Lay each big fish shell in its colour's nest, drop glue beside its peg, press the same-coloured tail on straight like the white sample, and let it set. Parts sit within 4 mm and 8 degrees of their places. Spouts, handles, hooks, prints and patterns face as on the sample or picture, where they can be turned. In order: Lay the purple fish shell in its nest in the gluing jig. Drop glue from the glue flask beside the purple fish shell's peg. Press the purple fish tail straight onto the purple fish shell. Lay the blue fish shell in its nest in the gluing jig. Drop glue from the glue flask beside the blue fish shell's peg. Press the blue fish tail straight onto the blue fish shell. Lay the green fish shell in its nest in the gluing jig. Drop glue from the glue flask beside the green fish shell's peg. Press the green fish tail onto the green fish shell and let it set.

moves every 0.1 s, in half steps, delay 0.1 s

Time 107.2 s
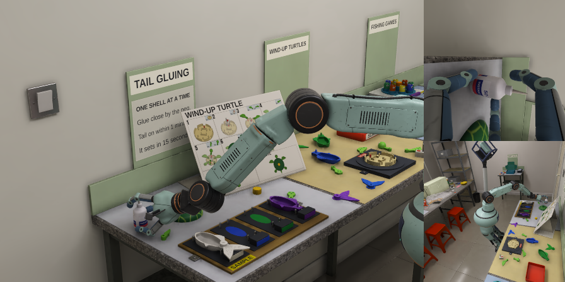C520 R444693633422542546501427568069t500457646i535521646m463522646e558609606

hold
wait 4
R505496497
R515488492
R527476484
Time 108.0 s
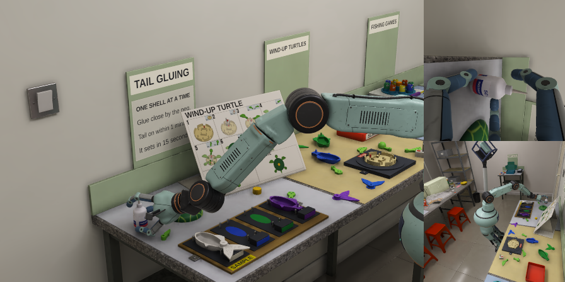C520 R444693632422542546501427568069t500457646i536522646m463521646e558608606

R538462477
R541452477
R537446479
R530450481
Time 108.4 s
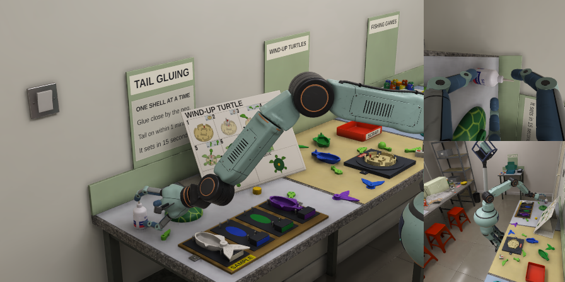C520 R453684627422542546501427568069t500457646i536522646m463521646e562592604

R523460485
R514474493
R508482497
hold
